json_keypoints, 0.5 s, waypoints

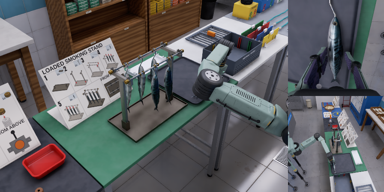R 659 -327 35, 20 -5 -98, -95 25 -21, 46. Base. Camera 315 933 947, 41 -68 -61, -87 -50 -2
{"arm": {"points": [635.5, -320.8, 152.6, 690.6, -334.8, 41.9, 628.2, -318.6, 28.4]}, "base": [0.0, 0.0, 0.000]}

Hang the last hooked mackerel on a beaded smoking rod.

{"arm": {"points": [636.9, -321.4, 145.5, 686.5, -334.1, 33.6, 635.4, -320.8, 22.5]}, "base": [-0.1, 0.1, 0.000]}
